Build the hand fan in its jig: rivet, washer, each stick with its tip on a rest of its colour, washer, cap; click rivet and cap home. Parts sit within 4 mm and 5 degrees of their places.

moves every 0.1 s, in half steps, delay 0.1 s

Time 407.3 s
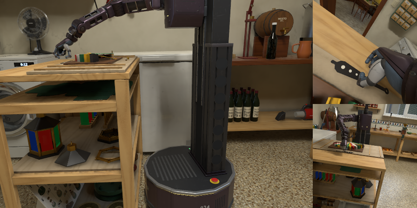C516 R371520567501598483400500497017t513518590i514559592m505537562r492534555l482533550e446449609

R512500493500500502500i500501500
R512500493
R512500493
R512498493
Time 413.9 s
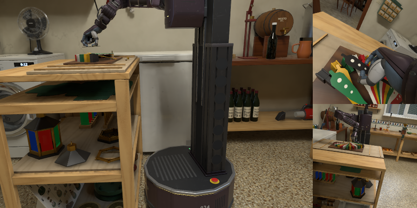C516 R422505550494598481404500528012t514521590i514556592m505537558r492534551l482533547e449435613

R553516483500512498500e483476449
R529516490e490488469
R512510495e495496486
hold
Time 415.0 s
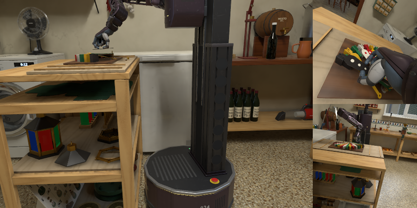C516 R429508548494598482406501533012t514521590i514556592m505537558r492534551l482533547e446432606

R502476494e505468490
R501474488500498500500e505468486
R500480466500494500500e496476472
R498490436500488500500e487492449
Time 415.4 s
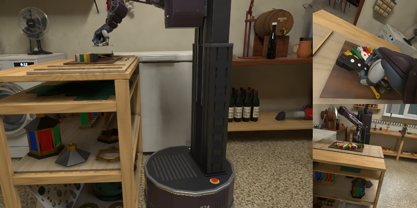C516 R429503545494598481405500531012t514521590i514556592m505537558r492534551l482533547e447426603

R498498400500484500500e484484403
R497500374500478502500t499501500i501496499e487482381
R497498354500474502500e491492376
R497500350500474502500e493518388
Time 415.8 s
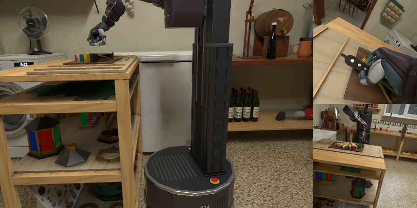C516 R429503519497598481401500516012t514521591i515555592m505537558r492534551l482533547e444423583

R497510352498474500500e498532394
R498522358498474500500
R499540380498478500500
R499554408498484502500
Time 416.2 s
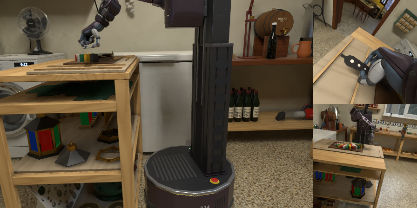C516 R428507496500598481400500502012t514521591i515555592m505537558r492534551l482533547e445431563

R499562446498490502500e498580466
R501560476e495576490
R500548496
R500532500
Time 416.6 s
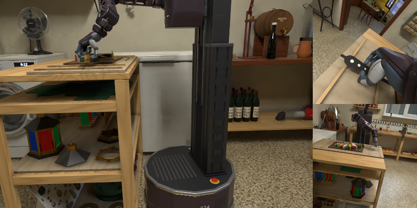C516 R428518489500598480400500498012t514521591i515555592m505537558r492534551l482533547e444444558

R502516500
hold
hold
hold
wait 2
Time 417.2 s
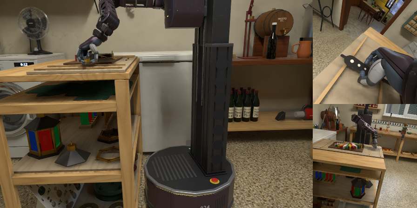C516 R428520489500598480400499498012t514521591i515555592m505537558r492534551l482533547e444445558

R500500500
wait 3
R502506500
R502514500
R502516500e500524506
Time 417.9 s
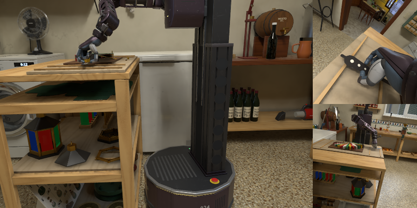C516 R428521489500598480400499498012t514521591i515555592m505537558r492534551l482533547e444446558

R502512500e499526510
Re499518510
hold
hold
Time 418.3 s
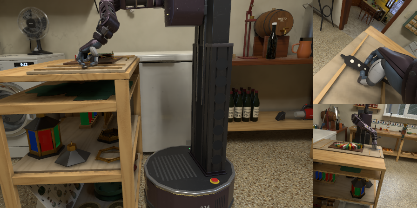C516 R428523489500598480400499498012t514521591i515555592m505537558r492534551l482533547e444450559

hold
Rt500501499i500498499
Rt501500500i500499500
Rt500498500i500502500
Rt499495500i499505500
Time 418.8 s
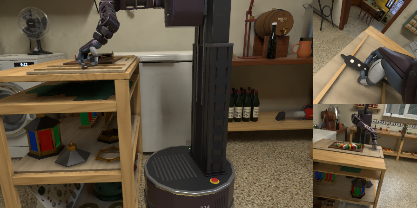C516 R428523489500598480400499498012t514521591i515555592m505537558r492534551l482533547e444450559

Rt499491501i499511500m500500501r500500501l500500501
Rt499494500i499509500m500500503r500500502
Rt500497499m500500504r500499502
Ri500501499r500499502l500500501
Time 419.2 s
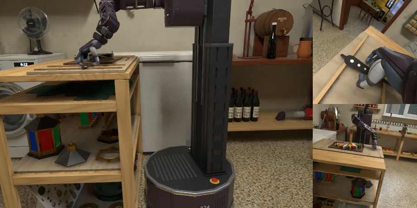C516 R428523489500598480400499498025t513513591i514566592m505536561r492534553l482533548e444450559

Rr500500502l500500501
Rr500500502l500500501
Rm500500501l500500501
Rl500500501
hold
Rl500500501
R502496500
R502494500
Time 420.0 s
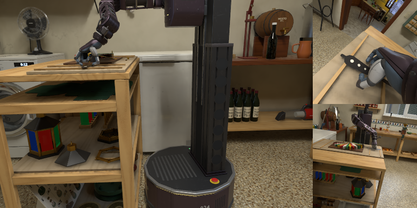C516 R428523489500598480400499498025t514514590i514565591m505536563r492534555l482533550e444450559

R500488500
R502482500
R502472500
R502466498
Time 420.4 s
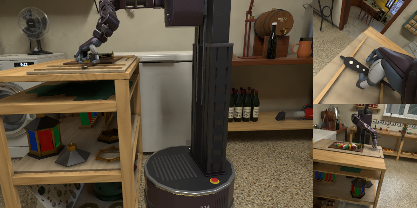C516 R428519489500598480400499498025t514514590i514565591m505536563r492534555l482533550e444448560

R502464498
R502466498
R502474500
hold
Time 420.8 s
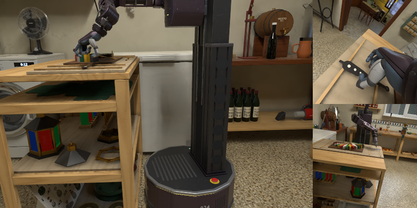C516 R428514489500598480400499498025t514514590i514565591m505536563r492534555l482533550e444444561

hold
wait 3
R502490500
R502480500e500480502
R502460502e500466504
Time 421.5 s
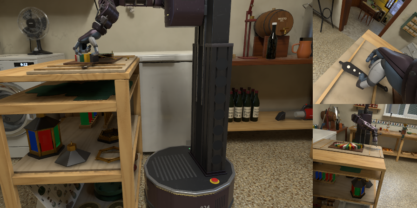C516 R428512489500598480400499498025t514514590i514565591m505536563r492534555l482533550e443443561

R503446510
R502434534
R502432564e498430562
R500428602502500500500e504406594
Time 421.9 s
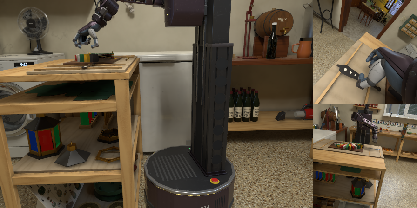C516 R428501495500598480400499498025t514514590i514565591m505536563r492534555l482533550e443433568

R502428632e517392615
R503430650e528408641
R503432658504500498500e541432660
R501438660e552468673
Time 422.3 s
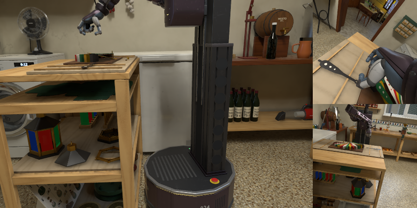C516 R428487522500598480400499498025t514514590i514565591m505536563r492534555l482533550e447416593

R501448662e567490678
R501466662504500500500e580512672
R503484656e591530659
R502496642e594554641
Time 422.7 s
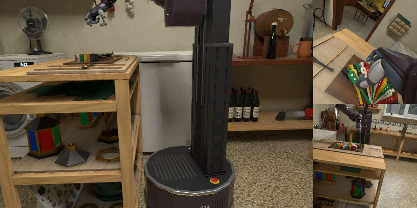C516 R427480550500598482400499498025t514514590i514565591m505536563r492534555l482533550e462417626

R501498622e591566617
R501500590
R501500558
R500500526
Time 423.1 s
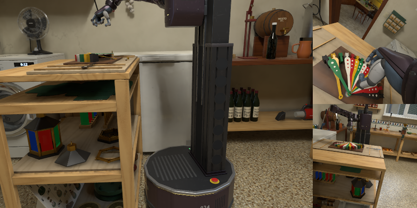C516 R428479572500598482400500497025t514514590i514565591m505536563r492534555l482533550e476427644

R498500508
hold
hold
hold
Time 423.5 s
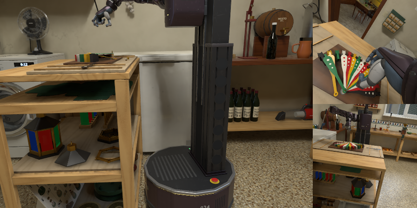C516 R427480574500598482400500497025t514514590i514565591m505536563r492534555l482533550e477428645

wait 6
R500500496
hold
hold
hold
R502508492502504500500
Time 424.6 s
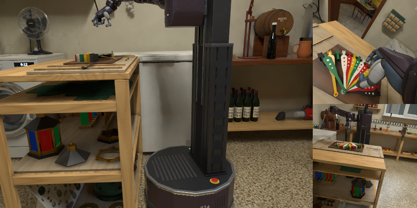C516 R427480574500598482400500497025t514514590i514565591m505536563r492534555l482533550e477428644

R501518480500510502500
R500536462500520504500
R501552444498528504500
R500562428498536506500e402494404
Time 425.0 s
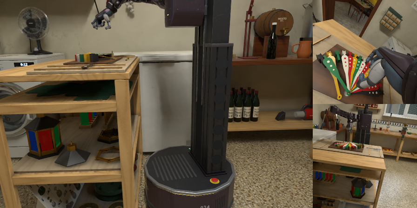C516 R427486568497598483400498509025t514514590i514565591m505536563r492534555l482533550e468427637

R499566420498540506500e397488376
R499566422498538508500e406492361
R502566432498534508500e426496358
R503566450498526506500e447504381
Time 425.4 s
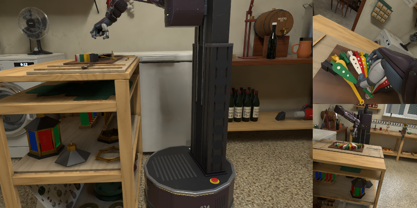C516 R426500552487598484407493535025t514514590i514565591m505536563r492534555l482533550e450425612

R502562468498518504500e465512412
R501546486
R502530496
R502514500
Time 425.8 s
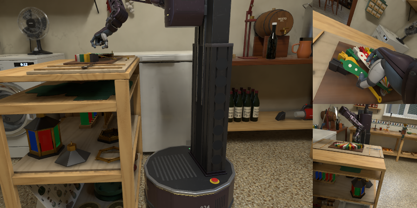C516 R426509550485598484409493541025t514514590i514565591m505536563r492534555l482533550e445428600

hold
hold
hold
R502498498
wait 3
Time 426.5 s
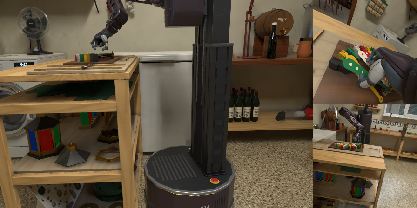C516 R426509550485598484409493540025t514514590i514565591m505536563r492534555l482533550e445429600

hold
R502514500t500504500i500495500
R504526500498500500500
R504528500i500495500
R502520500t500502500i500495500
Rt500502500i500495500
